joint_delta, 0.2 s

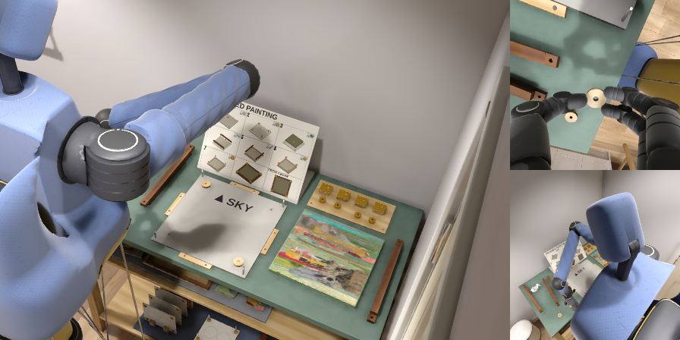R joints 81 7 -119 126 -69 -25 12, 390 58 77, 0 1 -100, -97 -25 0, 22, tips 0 -23 158, 15 22 160, -15 21 160. Torso joints 928. Base. Camera -647 -852 1571, 66 27 -70, 42 -91 5

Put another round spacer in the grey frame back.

R509517501516497505498485t500506497i500495497m500495498
